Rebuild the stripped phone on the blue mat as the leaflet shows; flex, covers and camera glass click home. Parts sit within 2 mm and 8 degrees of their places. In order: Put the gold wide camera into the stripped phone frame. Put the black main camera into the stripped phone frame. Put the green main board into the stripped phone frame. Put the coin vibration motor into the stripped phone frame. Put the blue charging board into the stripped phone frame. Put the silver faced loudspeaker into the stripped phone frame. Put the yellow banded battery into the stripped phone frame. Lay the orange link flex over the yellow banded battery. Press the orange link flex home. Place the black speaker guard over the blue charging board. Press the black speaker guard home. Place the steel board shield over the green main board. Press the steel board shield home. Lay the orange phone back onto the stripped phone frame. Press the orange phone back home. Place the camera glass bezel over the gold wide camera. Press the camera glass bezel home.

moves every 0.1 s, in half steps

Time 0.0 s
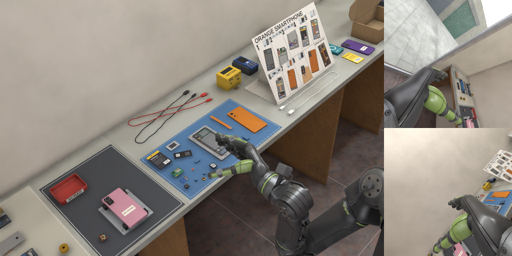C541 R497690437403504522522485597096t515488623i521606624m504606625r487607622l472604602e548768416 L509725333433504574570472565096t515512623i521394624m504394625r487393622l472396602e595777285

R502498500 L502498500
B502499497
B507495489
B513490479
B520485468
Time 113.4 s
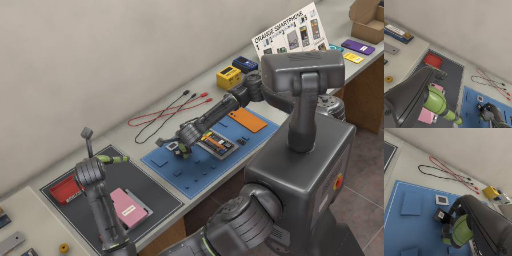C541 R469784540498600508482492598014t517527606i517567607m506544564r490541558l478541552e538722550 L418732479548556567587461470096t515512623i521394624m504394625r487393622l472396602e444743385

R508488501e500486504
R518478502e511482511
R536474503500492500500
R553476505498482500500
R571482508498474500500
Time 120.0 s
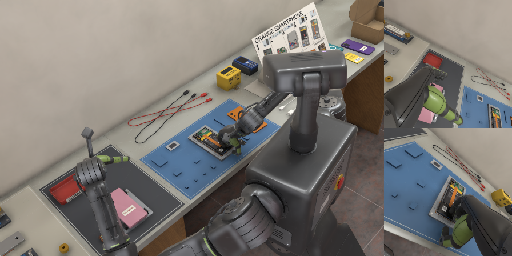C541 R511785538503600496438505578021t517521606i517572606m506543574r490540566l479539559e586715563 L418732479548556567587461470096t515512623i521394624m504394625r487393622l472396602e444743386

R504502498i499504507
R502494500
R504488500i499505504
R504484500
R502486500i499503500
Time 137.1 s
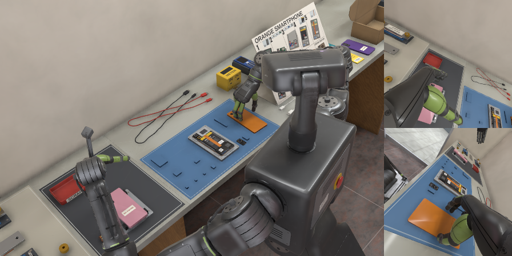C541 R534779584499600499420499440063t515508625i524586625m507586625r490540566l479539559e607709559 L418732479548556567587461470096t515512623i521394624m504394625r487393622l472396602e444743385

R502500498
hold
hold
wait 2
R500496496
R497496494
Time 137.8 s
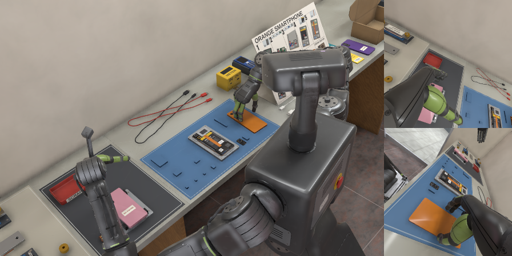C541 R534780584499600499420499440063t515508625i524586625m507586625r490540566l479539559e607709559 L418732479548556567587461470096t515512623i521394624m504394625r487393622l472396602e444743385

hold
hold
hold
R502506498
R502512498500500498500
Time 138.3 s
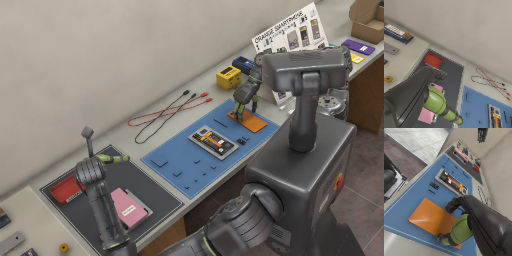C541 R534780584499600499420499440063t515508625i524586625m507586625r490540566l479539559e607709559 L418732479548556567587461470096t515512623i521394624m504394625r487393622l472396602e444743385

R502512496
R500510496
R500508498
R500506498
R502504498
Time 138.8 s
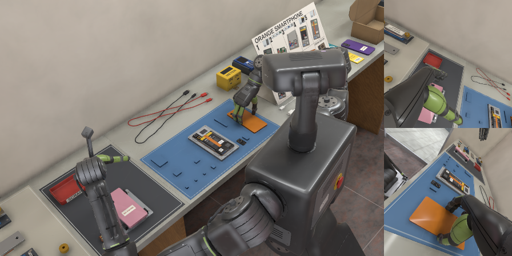C541 R533783584500600499420499440063t515507624i524586625m507585625r490540566l479539559e606710559 L418732479548556567587461470096t515512623i521394624m504394625r487393622l472396602e444743385

hold
hold
Rt500506500i500494500m500494500
Rt500512500i500488500m500489500
Rm500489500
Rt500505500i499500500m500498500
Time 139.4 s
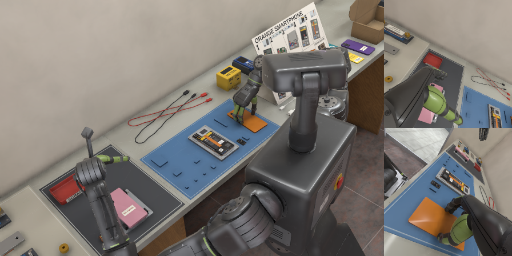C541 R533783584500600499420499440056t515509625i524579626m507582626r490540566l479539559e606710559 L418732479548556567587461470096t515512623i521394624m504394625r487393622l472396602e444743385

Rt501511499i499499499m500497499r500500497l500500498
Rt501516498i499497499m499495498l501500497
Rt501515499r500500497
Rr500500497l501501497
R502502498m500493499r500500497
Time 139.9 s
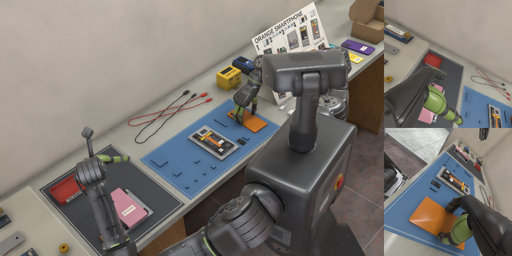C541 R533783584500600499420500440057t514511624i523581625m506584625r490540562l479539556e606710559 L418732479548556567587461470096t515512623i521394624m504394625r487393622l472396602e444743386

R502498498
R502492498r500500497l500500498
R502486498
R502482498
R502480498r500501498l500501498
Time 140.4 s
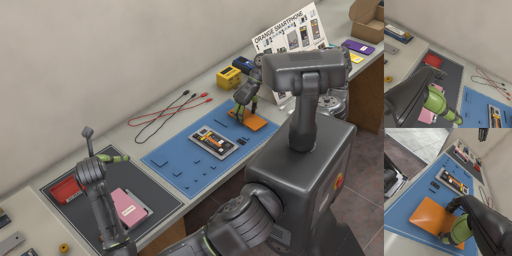C541 R534781584500600499420500440056t514511625i523581625m506584625r490540559l479540553e606710559 L418732479548556567587461470096t515512623i521394624m504394625r487393622l472396602e444743385

R500480498
R500486498
Rr500501499l500501499
hold
hold
R493486491r499501499
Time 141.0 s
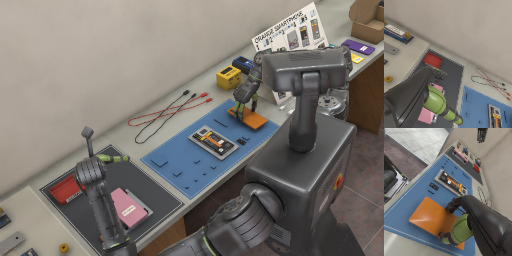C541 R534779584500600499420499440056t514511625i523581625m506584625r490541557l478542551e607709559 L418732479548556567587461470096t515512623i521394624m504394625r487393622l472396602e444743385

R482476482
R467474469500498500500
R454480456
R439484443502496500500
R428486432e465492511
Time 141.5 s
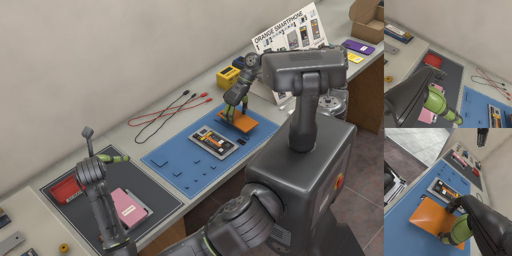C541 R521774573501600499421500438056t514511625i523581625m506584625r490542556l478542551e604709560 L418732479548556567587461470096t515512623i521394624m504394625r487393622l472396602e444743385

R423492427500496502500e455494512
R423498429500496502500e445498513
R430504434500496500500
R438506441502496500500
R451512452
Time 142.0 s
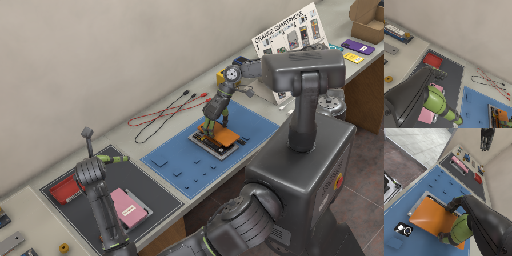C541 R501775556501600500424501436056t514511625i523581625m506584625r490542556l478542551e590708563 L418732479548556567587461470096t515512623i521394624m504394625r487393622l472396602e444743385

R465514465500498502500
R480514480
R491510489
R498504496
R500500498
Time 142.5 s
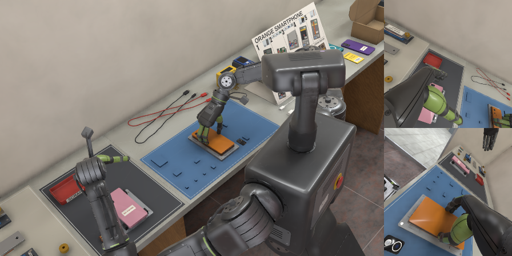C541 R497778553500600500424500435056t514511625i523581625m506584625r490542556l478542551e584710563 L418732479548556567587461470096t515512623i521394624m504394625r487393622l472396602e444743385

hold
R502498498
hold
hold
R502498500
R504498500
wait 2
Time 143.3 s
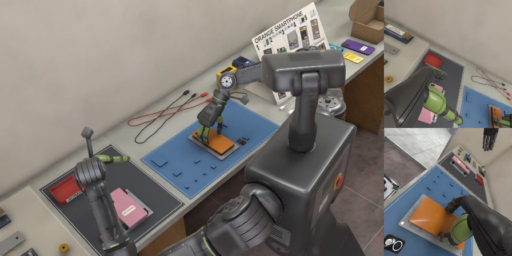C541 R497778553500600500424500435056t514511625i523581625m506584625r490542556l478542551e585710563 L418732479548556567587461470096t515512623i521394624m504394625r487393622l472396602e444743385

hold
R500502500
R500506500
R502506498
R502504498
hold
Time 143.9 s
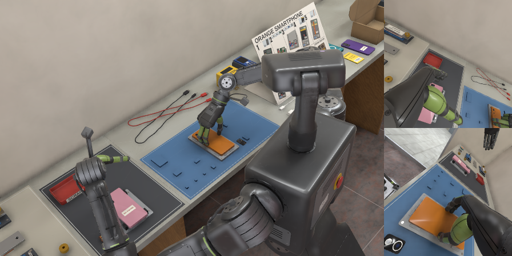C541 R497780553500600500424500435056t515511625i523581625m506584625r490542556l478542551e584711563 L418732479548556567587461470096t515512623i521394624m504394625r487393622l472396602e444743385

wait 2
Rt501512499i500496500m500494499r500501500
Rt501505500i500500501m500498500r500499504l501499503
Rt501497500i500505500m500503500r500498508l501498507
Rt501494500i500507500m500504500l500498505
Rt500493500i500507500m500504500r500500503
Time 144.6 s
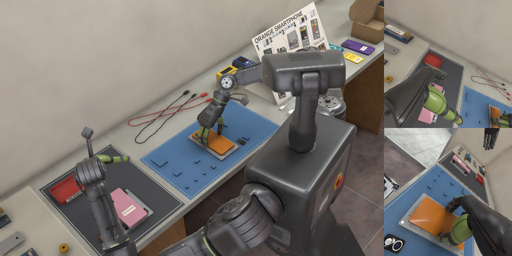C541 R497780553500600500424500435060t515510625i523585625m507586625r490540563l479540557e584711563 L418732479548556567587461470096t515512623i521394624m504394625r487393622l472396602e444743385

R502500498t500493500r500500502l500500502
Rt500494500i500501500r500500502
Rt500495499
R502496500r500500502l501500501
R502492498
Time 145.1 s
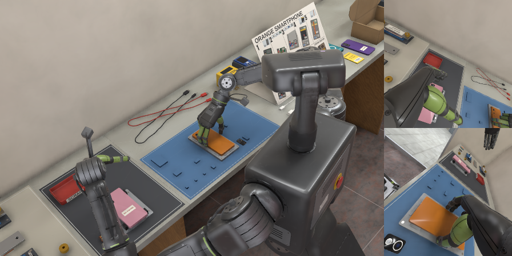C541 R497780553500600500424500435071t515502624i523588626m507588625r490540566l479539559e584711563 L418732479548556567587461470096t515512623i521394624m504394625r487393622l472396602e444743385

R500490498t500502500
R500490498l500500501
R500492498t500503501
R502494498
hold
hold
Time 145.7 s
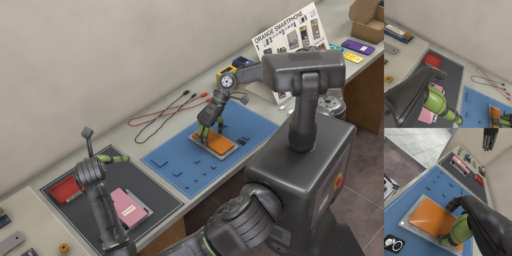C541 R497778553500600500424500435068t515505625i523588626m507588625r490540566l479539560e585710563 L418732479548556567587461470096t515512623i521394624m504394625r487393622l472396602e444743385

hold
Rt500510500i500489500m500489500
R502498500
R502498500498502500500t500509500m500495500
R504498500t500502500m500497500
R504498500500502500500t500502500
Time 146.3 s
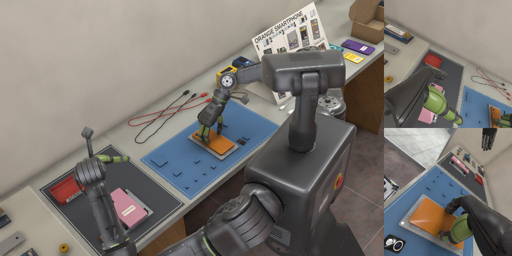C541 R497778553500600499423500436049t515515625i523578626m507579625r490540566l478539560e585710563 L418732479548556567587461470096t515512623i521394624m504394625r487393622l472396602e444743385

R502498498500502500500t500502499i500498499m500496499r500500499l500500499
Ri500499500m500499500r500500499l501500500
Rr501500500
Rr500500501
hold
R502498498500502500500
R502504498500504500500
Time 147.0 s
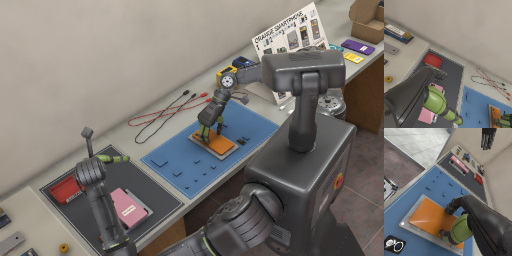C541 R497778553500600499422500437045t515517624i523577626m507577625r490540567l479539560e585710563 L418732479548556567587461470096t515512623i521394624m504394625r487393622l472396602e444743385

R502508500500506500500
R502512500e496498500
R502512500t500499501
R504516502
R504522502i500501500
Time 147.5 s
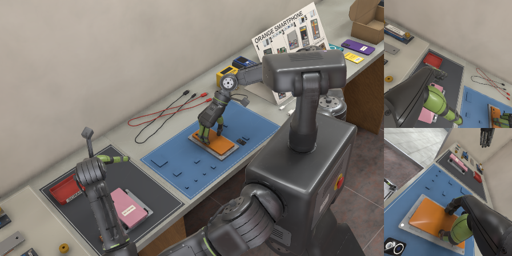C541 R497779553500600499421499439045t515517624i524577625m507577625r490540567l479539560e585710563 L418732478548556567587461470096t515512623i521394624m504394625r487393622l472396602e444743385

R506528501m499500500
R508532503
R508536503
R508540503
Rm500501500
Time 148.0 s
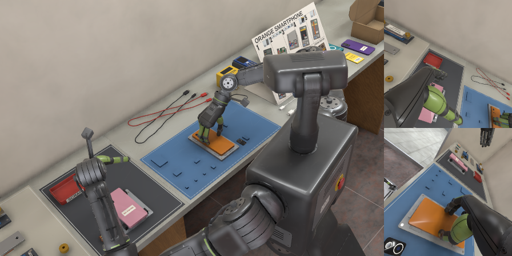C541 R497780553500600500421500439045t516517624i524577625m506577625r490540567l479539560e585710563 L418732478548556568587461470096t515512623i521394624m504394625r487393622l472396602e444743386

Rt498499501i500501500
R508530501t498498501
R506520499
R506510497t497498501
R504498498m501500500
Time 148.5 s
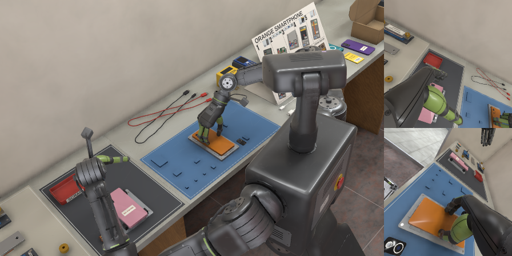C541 R497780553501600500421501439045t516517625i524578625m506578625r490540567l479539560e585710563 L418732479548556567587461470096t515512623i521394624m504394625r487393622l472396602e444743386

R504490498t497497500
R504480498i500499500
R504472498t500500499
R502470498t502501500
R502480498
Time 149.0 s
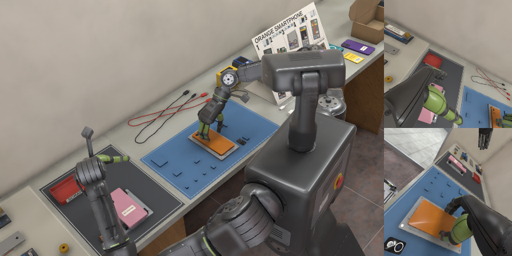C541 R497775553500600499421500439047t514516624i524577625m507578625r490540567l479539560e586709563 L418732479548556567587461470096t515512623i521394624m504394625r487393622l472396602e444743385

hold
hold
hold
hold
Rt500497500i499504501m499495498
Rt500489501i497513502m498483489
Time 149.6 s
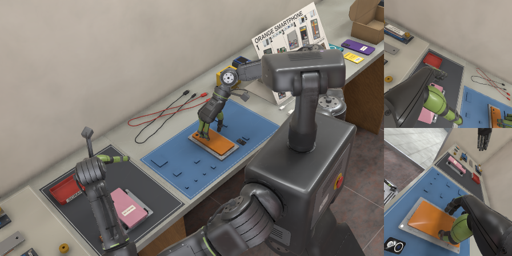C541 R497774553500600499421499439047t515516625i524578626m507577625r490540567l479539560e587708563 L418732479548556567587461470096t515512623i521394624m504394625r487393622l472396602e444743385

Rt500482501i496523500m498470471
Rt501480500i495522498m500473460
Rt500482497i494512497m501484462
Ri498507498m501495482
Ri497503498m501498493
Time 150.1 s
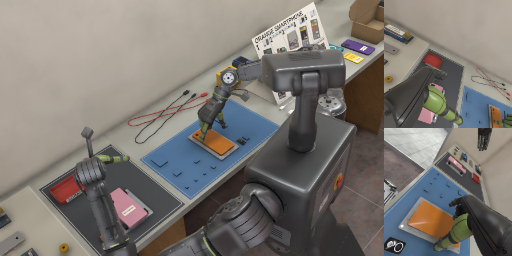C541 R497774553500600499421499439068t515490624i517603625m506544578r490540567l479539560e587708563 L418732479548556567587461470096t515512623i521394624m504394625r487393622l472396602e444743385

Ri499503499m500500496
Rm500500496
hold
R502496498t500515501i499483500
R504492498t500517499i499482499
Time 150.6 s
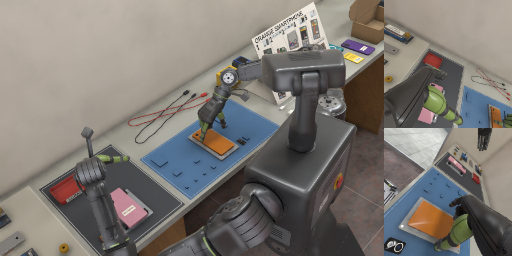C541 R497774553500600499421499439067t515491623i515602624m506544574r490540567l479539560e587708563 L418732479548556567587461470096t515512623i521394624m504394625r487393622l472396602e444743385

R512488499500506500500t500516496i500485495
R520488498500518500500t500511490i501486483
R528490499500530500500t501511485e540484496
R536492499502540500500t500505491i500497493
R542494498502546500500t500505492i500499497
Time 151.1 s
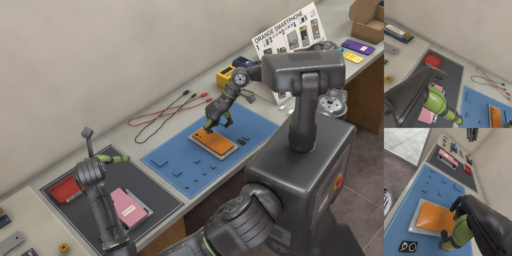C541 R504772553500600500408500461032t516514610i516579610m506544574r490540567l479539560e596705562 L418732479548556567587461470096t515512623i521394624m504394625r487393622l472396602e444743385

R546498498500552500500t499502499i500499500r500500499
R546504498498558500500t500502497i500498498
R544508498500562500500t500502500i500498499m500500499l500500499
R542510498500564498500t501501498i500500499m501500500l500499500
R542514498500564498500m501500500
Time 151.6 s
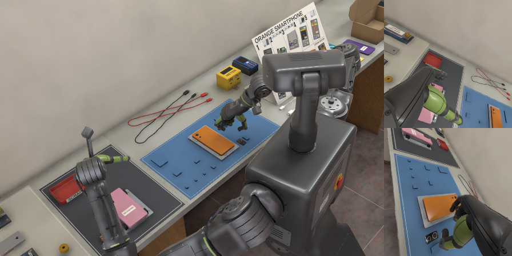C541 R516774553500600500401500516028t516517607i516577607m507544574r490540566l479539559e612706557 L418732479548556567587461470096t515512623i521394624m504394625r487393622l472396602e444743385

R538518499500562500500m500500501
R534522499500560500500m499500500
R528526499500558500500
R522528500500552500500l500501500
R514528499500546500500
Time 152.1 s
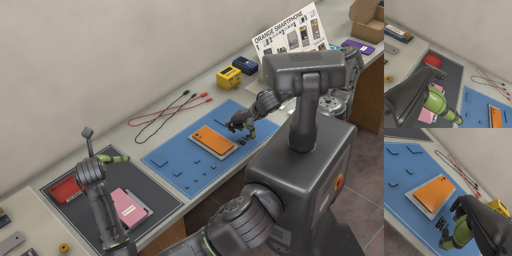C541 R524781553500600501423500564028t516517607i516577607m506544574r490540566l479539560e615708555 L418732479548556567587461470096t515512623i521394624m504394625r487393622l472396602e444743386

R508524499500538500500
R504518498500526498500e467504513
R502512498500512498500
R502506498
R504504498500500500500
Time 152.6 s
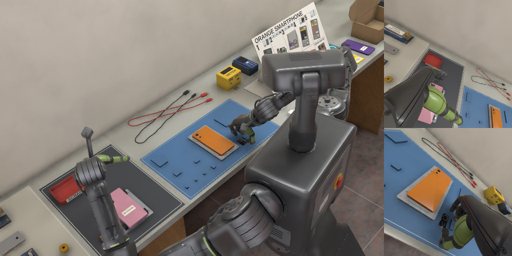C541 R525786553501600501434500575028t516517607i516577607m506544574r490540566l479539560e609710558 L418732479548556567587461470096t515512623i521394624m504394625r487393622l472396602e444743385

hold
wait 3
R500496498
R498496498
hold
hold
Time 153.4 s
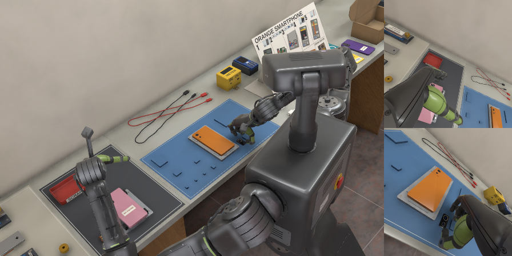C541 R525786553500600501434500575028t516517607i516577607m506544574r490540566l479539560e609710558 L418732479548556567587461470096t515512623i521394624m504394625r487393622l472396602e444743385

hold
R502506498
R502514498
R502514500500502500500
R502510500
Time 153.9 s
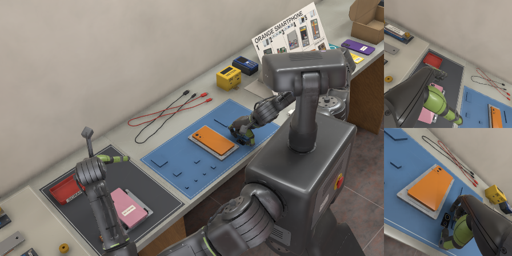C541 R525788553500600501435500576028t516517607i516577607m506544574r490540566l479539560e608711558 L418732479548556567587461470096t515512623i521394624m504394625r487393622l472396602e444743385

R502508498
hold
hold
Rt500505500i500495501
hold
R502500498
